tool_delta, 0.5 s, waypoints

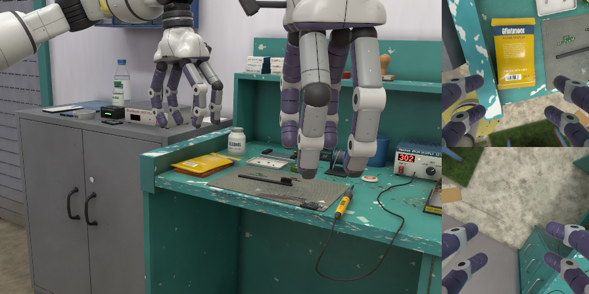R 136 133 561, 0 100 0, 1 0 100, 114, tips 29 -76 234, 29 64 234, -29 64 234, -29 -64 234. L -87 205 1147, 11 99 -9, 73 -14 -67, 118, tips 29 77 235, 29 -66 235, -29 -67 235, -29 66 235. Camera 354, 1 24 97, 100 -2 0

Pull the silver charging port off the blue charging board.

R500500500500500500456t500523500i500477484m500477484r500523484 L500511519492499460458t500479499i500523488m500523489r500477489
